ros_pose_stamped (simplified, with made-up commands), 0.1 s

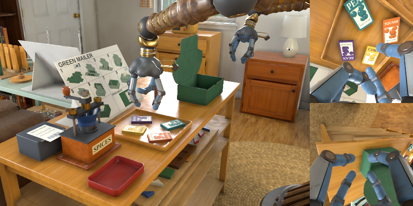R 554 -270 169, 9 49 -87, 62 66 43, 50, tips 0 -35 179, 35 0 179, 0 35 179, -34 0 178. L 735 423 115, 4 9 -100, -97 26 -1, 104, tips 0 62 179, -27 0 122, 0 -62 179, -30 0 178. Base. Camera 165 1340 537, 46 -81 -37, -87 -50 0
right_pose: {position: {x: 0.5544, y: -0.2703, z: 0.1690}, orientation: {x: -0.326, y: -0.909, z: -0.255, w: 0.044}}
right_gripper: {position: 0.0500}
right_thumb: {thumb_x: 0.0000, thumb_y: -0.0346, thumb_z: 0.1788}
right_index: {index_x: 0.0352, index_y: 0.0002, index_z: 0.1786}
right_middle: {middle_x: 0.0001, middle_y: 0.0350, middle_z: 0.1788}
right_ring: {ring_x: -0.0343, ring_y: -0.0001, ring_z: 0.1784}
left_pose: {position: {x: 0.7350, y: 0.4231, z: 0.1153}, orientation: {x: -0.608, y: 0.793, z: 0.024, w: 0.041}}
left_gripper: {position: 0.1038}
left_thumb: {thumb_x: 0.0000, thumb_y: 0.0618, thumb_z: 0.1789}
left_index: {index_x: -0.0266, index_y: -0.0001, index_z: 0.1220}
left_middle: {middle_x: 0.0004, middle_y: -0.0616, middle_z: 0.1793}
left_ring: {ring_x: -0.0301, ring_y: 0.0001, ring_z: 0.1784}
base: {forward: 0.0000, left: 0.0000, turn_left: 0.000}

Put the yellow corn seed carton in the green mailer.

right_pose: {position: {x: 0.5544, y: -0.2703, z: 0.1684}, orientation: {x: -0.326, y: -0.909, z: -0.255, w: 0.045}}
right_gripper: {position: 0.0497}
right_thumb: {thumb_x: 0.0000, thumb_y: -0.0336, thumb_z: 0.1781}
right_index: {index_x: 0.0358, index_y: 0.0002, index_z: 0.1791}
right_middle: {middle_x: 0.0000, middle_y: 0.0352, middle_z: 0.1785}
right_ring: {ring_x: -0.0343, ring_y: 0.0001, ring_z: 0.1788}
left_pose: {position: {x: 0.7493, y: 0.4705, z: 0.1116}, orientation: {x: -0.703, y: 0.710, z: 0.033, w: 0.039}}
left_gripper: {position: 0.1040}
left_thumb: {thumb_x: 0.0000, thumb_y: 0.0620, thumb_z: 0.1789}
left_index: {index_x: -0.0266, index_y: -0.0001, index_z: 0.1190}
left_middle: {middle_x: 0.0004, middle_y: -0.0620, middle_z: 0.1794}
left_ring: {ring_x: -0.0300, ring_y: 0.0002, ring_z: 0.1784}
base: {forward: -0.0001, left: 0.0000, turn_left: 0.000}
